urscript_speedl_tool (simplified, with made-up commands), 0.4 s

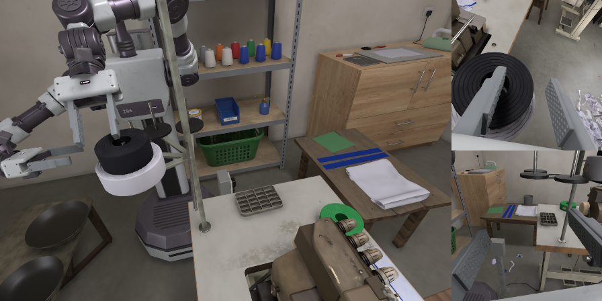R -461 359 517, 95 7 30, 31 -27 -91, 104. L -253 217 356, 27 57 -77, -94 0 -33, 52. Camera 625, -4 59 81, 100 6 0

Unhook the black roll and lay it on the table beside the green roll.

right: speedl(in_tool([0.000, 0.000, 0.000, 0.00, 0.00, 0.00]), a=5)
right: rq_move(0)
left: speedl(in_tool([-0.030, -0.008, 0.032, 0.00, 0.00, 0.00]), a=5)
left: rq_move(129)
